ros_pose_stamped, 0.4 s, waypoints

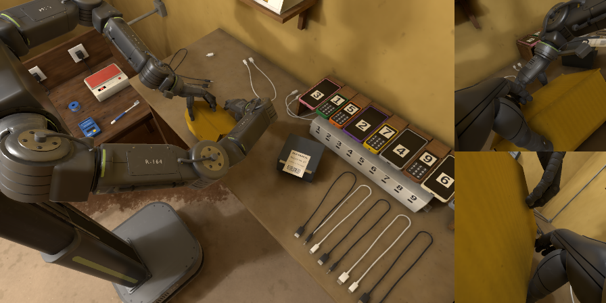R 566 -82 894, -4 26 -96, 8 96 26, 81, tips 13 -11 103, 17 90 104, 3 90 105, -11 90 102, -23 88 86. L 471 -45 973, -8 -36 -93, -98 21 0, 68, tips 13 2 105, 17 -77 106, 3 -81 106, -11 -77 102, -23 -79 90. Base. Camera 193 -600 1668, 29 46 -84, 76 -64 -9
right_pose: {position: {x: 0.5658, y: -0.0818, z: 0.8938}, orientation: {x: -0.039, y: -0.990, z: -0.131, w: 0.027}}
right_gripper: {position: 0.0806}
right_thumb: {thumb_x: 0.0125, thumb_y: -0.0110, thumb_z: 0.1031}
right_index: {index_x: 0.0175, index_y: 0.0897, index_z: 0.1040}
right_middle: {middle_x: 0.0035, middle_y: 0.0896, middle_z: 0.1051}
right_ring: {ring_x: -0.0106, ring_y: 0.0900, ring_z: 0.1021}
right_little: {little_x: -0.0234, little_y: 0.0876, little_z: 0.0859}
left_pose: {position: {x: 0.4715, y: -0.0454, z: 0.9734}, orientation: {x: 0.618, y: -0.763, z: 0.119, w: 0.148}}
left_gripper: {position: 0.0678}
left_thumb: {thumb_x: 0.0135, thumb_y: 0.0015, thumb_z: 0.1051}
left_index: {index_x: 0.0173, index_y: -0.0772, index_z: 0.1063}
left_middle: {middle_x: 0.0033, middle_y: -0.0806, middle_z: 0.1056}
left_ring: {ring_x: -0.0105, ring_y: -0.0772, ring_z: 0.1020}
left_little: {little_x: -0.0234, little_y: -0.0786, little_z: 0.0904}
base: {forward: 0.0000, left: 0.0000, turn_left: 0.000}

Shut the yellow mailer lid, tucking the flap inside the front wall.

right_pose: {position: {x: 0.5659, y: -0.0818, z: 0.8936}, orientation: {x: -0.040, y: -0.990, z: -0.131, w: 0.027}}
right_thumb: {thumb_x: 0.0154, thumb_y: -0.0098, thumb_z: 0.1031}
right_index: {index_x: 0.0180, index_y: 0.0895, index_z: 0.1042}
right_middle: {middle_x: 0.0035, middle_y: 0.0897, middle_z: 0.1051}
right_ring: {ring_x: -0.0105, ring_y: 0.0905, ring_z: 0.1018}
right_little: {little_x: -0.0234, little_y: 0.0878, little_z: 0.0860}
left_pose: {position: {x: 0.4778, y: -0.0449, z: 0.9699}, orientation: {x: 0.615, y: -0.765, z: 0.135, w: 0.136}}
left_gripper: {position: 0.0492}
left_thumb: {thumb_x: 0.0127, thumb_y: -0.0077, thumb_z: 0.1050}
left_index: {index_x: 0.0173, index_y: -0.0755, index_z: 0.1057}
left_middle: {middle_x: 0.0033, middle_y: -0.0786, middle_z: 0.1051}
left_ring: {ring_x: -0.0105, ring_y: -0.0751, ring_z: 0.1020}
left_little: {little_x: -0.0230, little_y: -0.0770, little_z: 0.0915}
base: {forward: 0.0001, left: -0.0002, turn_left: 0.000}
